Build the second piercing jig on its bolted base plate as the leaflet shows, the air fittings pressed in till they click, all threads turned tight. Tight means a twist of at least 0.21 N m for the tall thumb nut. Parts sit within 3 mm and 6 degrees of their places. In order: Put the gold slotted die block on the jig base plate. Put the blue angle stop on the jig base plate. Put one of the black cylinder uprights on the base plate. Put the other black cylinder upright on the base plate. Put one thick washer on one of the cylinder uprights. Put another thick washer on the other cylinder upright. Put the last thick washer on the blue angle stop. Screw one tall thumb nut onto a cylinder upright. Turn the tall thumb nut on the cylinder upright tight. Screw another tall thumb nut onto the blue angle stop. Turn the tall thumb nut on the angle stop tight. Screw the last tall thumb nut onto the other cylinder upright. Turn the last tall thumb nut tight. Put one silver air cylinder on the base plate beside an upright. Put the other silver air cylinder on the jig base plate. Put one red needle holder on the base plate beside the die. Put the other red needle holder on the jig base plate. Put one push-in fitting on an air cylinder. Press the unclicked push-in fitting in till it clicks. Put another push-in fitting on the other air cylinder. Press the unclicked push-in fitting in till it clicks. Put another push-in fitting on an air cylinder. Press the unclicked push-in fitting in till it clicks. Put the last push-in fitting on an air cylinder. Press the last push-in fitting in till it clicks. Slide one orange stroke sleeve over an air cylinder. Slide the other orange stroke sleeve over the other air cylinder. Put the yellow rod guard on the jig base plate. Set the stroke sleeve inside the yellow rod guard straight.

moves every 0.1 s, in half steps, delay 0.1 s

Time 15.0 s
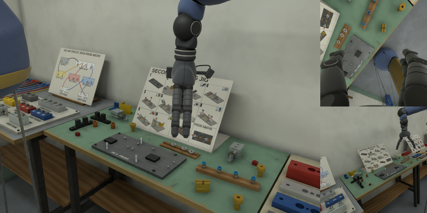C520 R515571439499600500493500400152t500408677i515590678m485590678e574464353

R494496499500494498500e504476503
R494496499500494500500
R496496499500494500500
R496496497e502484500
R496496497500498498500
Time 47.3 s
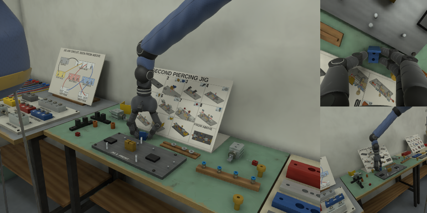C520 R483621514501600500402500522033t500472676i515527678m485528678e548470455

R498502498t500503500i500497500m500497500
Rt500505500i500496500m500496500
hold
Rt500505500i500496500m500496500
Rt500505500i500495500m500496500
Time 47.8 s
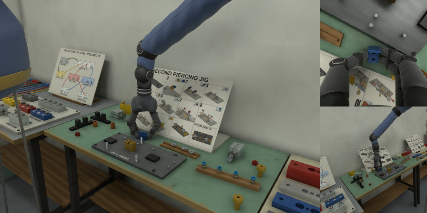C520 R484621514501600500402501522029t500473677i515525678m485525678e548470455

Rt500501500i500500501m500501500
Rt500508497i500496498m500496498
Rt500515494i500490496m500490496
Rt500520492i500486495m500486495
hold
hold
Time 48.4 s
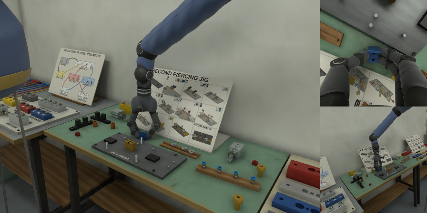C520 R483621514501600500402501522024t500476676i515523677m485523677e547470455

R498482498m500487496e502488498
R498460498e510474492
R496438489500506500500e515466485
R493428474500514500500e521466475
R489438449500528500500e527478462
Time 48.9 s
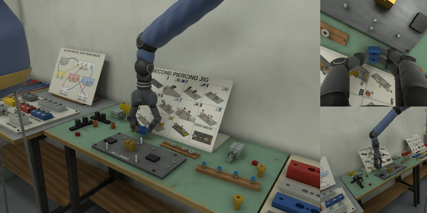C520 R483612512500600500403500525024t500476676i515523677m485523677e549465454

R488458422500540500500e532494451
R487480418500544500500e527506454
R487500428498538500500e518514467
R490520455498524500500
R493530480500512500500
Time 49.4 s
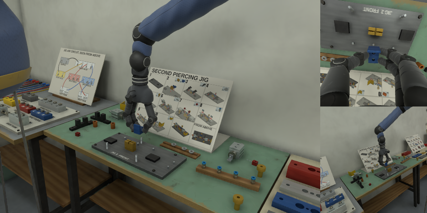C520 R480605494501600501417500556024t500476676i515523677m485523677e557463443

R497520493
hold
R498496498
hold
hold
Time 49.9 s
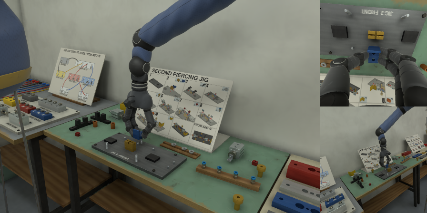C520 R480609493500600501419500559024t500476676i515523677m485523677e557466442

hold
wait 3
R496500499
R494504501498502500500
R494506501496502501500
R496504499
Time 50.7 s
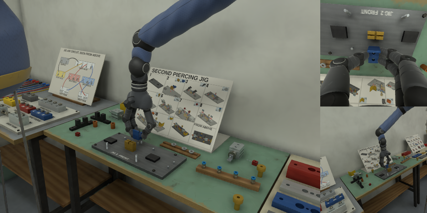C520 R480610493500600500420500560024t500476676i515523677m485523677e556467442

R496502497
R496500497
R496500499
R498500500
R498502500
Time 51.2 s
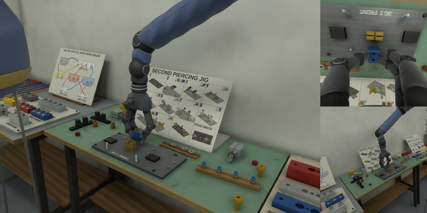C520 R480611493500600499420500560024t500476676i515523677m485523677e556468443

R498506498
R498508498
R498508500
R496506499
R496502499
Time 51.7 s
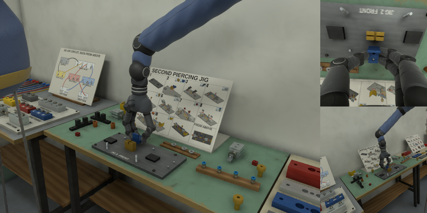C520 R480614493500600499420501560024t500476676i515523677m485523677e556469443

R498500500
R498500498
R496500497
R496500497
R498502500
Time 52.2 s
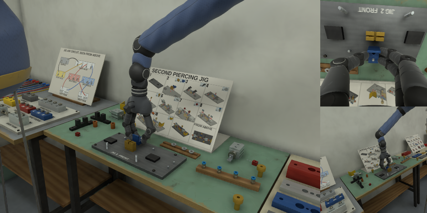C520 R480615493500600499420501560024t500476676i515523677m485523677e555470443

R498502500
R498502498
R498504498
R498506500e497502504
R498506500
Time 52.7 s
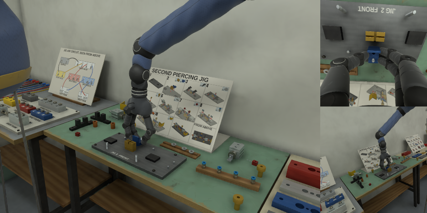C520 R480617493500600499420500560024t500476676i515523677m485523677e555471443

R498504498
R498502498
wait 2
Rt500511496i500491497m500491497
Rt500503499i500498499m500498499
Rt500499500i500501500m500501500
Rt500498500i500502500m500502500
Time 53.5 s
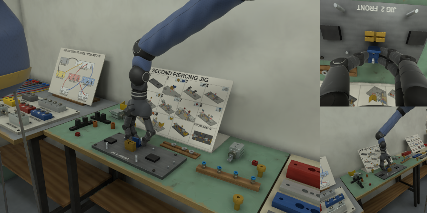C520 R480618493500600499420500560026t500475676i515523677m485524677e555471444

Rt500497500i500503500m500503500
Rt500497500i500503500m500503500
Ri500503500m500503500
Rt500497500
Ri500503500m500503500
Rm500503501
R498492498i500502501
R498474498
